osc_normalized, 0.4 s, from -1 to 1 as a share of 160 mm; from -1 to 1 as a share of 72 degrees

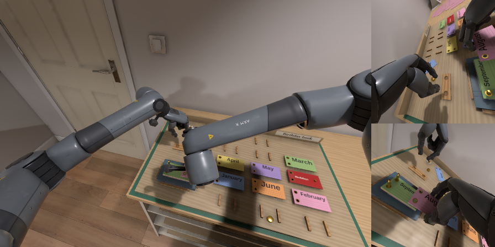R 434 -35 96, -2 0 -100, 98 -22 -2, 53, tips 17 12 123, 27 82 125, 6 82 124, -13 42 56. L 602 44 122, 0 0 -100, -28 96 0, 7, tips 17 -29 123, 25 -63 125, 6 -44 75, -13 -40 67. Base. Camera 133 2 624, 73 2 -68, 3 -100 0

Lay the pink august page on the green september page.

[0.163, 0.388, 0.009, 0.000, 0.000, 0.000, 0.19, 0.000, 0.000, 0.000, 0.000, 0.000, 0.000, 0.000, 0.000, 0.000, 0.000, 0.000, 0.000, 0.000, 0.000, 0.000, 0.000, 0.000, 0.000, 0.84, 0.000, 0.000, 0.000, 0.000, 0.000, 0.000, 0.000, 0.000, 0.000, 0.000, 0.000, 0.000, 0.000, 0.000, 0.000]
